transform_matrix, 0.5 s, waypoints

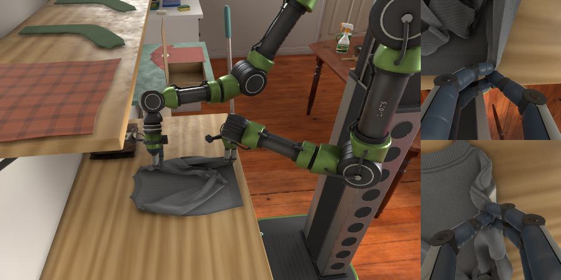R 609 -60 56, 0 -19 -98, -6 -98 19, 0, tips 0 -7 144, 12 3 146, -12 4 147. L 354 -60 54, 0 -19 -98, -1 -98 19, 0, tips 0 4 145, 12 -5 146, -12 -5 146. Base. Camera 503 767 784, -8 -78 -61, -99 11 -1
right matrix: 0.998 -0.060 -0.003 0.609 -0.059 -0.980 -0.189 -0.060 0.008 0.189 -0.982 0.056; gripper: 0.000; thumb: 0.000 -0.007 0.144; index: 0.012 0.003 0.146; middle: -0.012 0.004 0.147
left matrix: 1.000 -0.005 -0.003 0.354 -0.006 -0.982 -0.190 -0.060 -0.002 0.190 -0.982 0.054; gripper: 0.000; thumb: 0.000 0.004 0.145; index: 0.012 -0.005 0.146; middle: -0.012 -0.005 0.146
base: 0.000 0.000 0.000

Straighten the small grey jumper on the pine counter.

right matrix: 0.994 -0.105 0.001 0.610 -0.102 -0.965 -0.243 -0.054 0.027 0.241 -0.970 0.050; gripper: 0.001; thumb: 0.000 0.019 0.127; index: 0.012 -0.019 0.133; middle: -0.012 -0.020 0.133
left matrix: 1.000 -0.005 -0.007 0.354 -0.006 -0.971 -0.241 -0.054 -0.005 0.241 -0.971 0.048; gripper: 0.001; thumb: 0.000 -0.026 0.124; index: 0.012 0.018 0.133; middle: -0.012 0.018 0.133
